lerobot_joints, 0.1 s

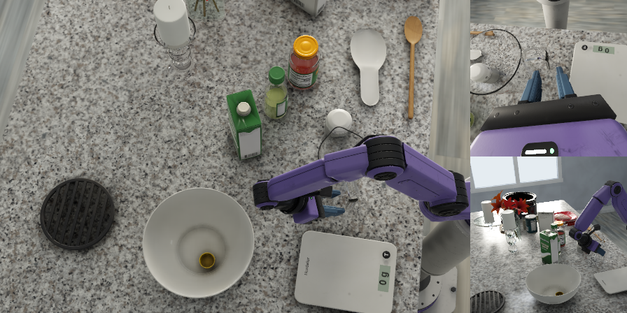R joints -13 1 31 105 -5 90 -5, 351 59 113, -68 -24 -69, -33 94 0, 31. Camera 440 505 1520, 10 -35 -93, -98 -17 -4
{"j1.pos": -13.3, "j2.pos": 1.0, "j3.pos": 30.7, "j4.pos": 105.5, "j5.pos": -5.0, "j6.pos": 90.1, "j7.pos": -5.0, "grip.pos": 33}

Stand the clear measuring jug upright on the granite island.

{"j1.pos": -15.7, "j2.pos": 4.2, "j3.pos": 23.6, "j4.pos": 102.8, "j5.pos": -5.0, "j6.pos": 92.3, "j7.pos": -6.4, "grip.pos": 33}
